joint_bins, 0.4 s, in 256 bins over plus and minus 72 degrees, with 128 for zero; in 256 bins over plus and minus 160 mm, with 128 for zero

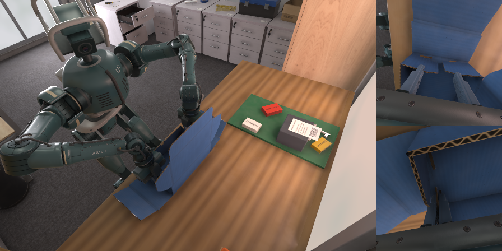R joints 118 44 -124 108 82 -62 71, 519 -214 852, 39 -4 -92, 11 99 1, 2. L joints 111 11 -108 73 113 -83 -42, 519 26 905, 2 -1 -100, 99 -17 2, 60. Torso joints 257. Base. Camera 840 -462 1587, -39 55 -74, 85 52 -6

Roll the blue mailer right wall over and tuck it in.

128 128 128 128 128 128 128 6 128 127 128 128 128 128 128 139 128 128 128 128
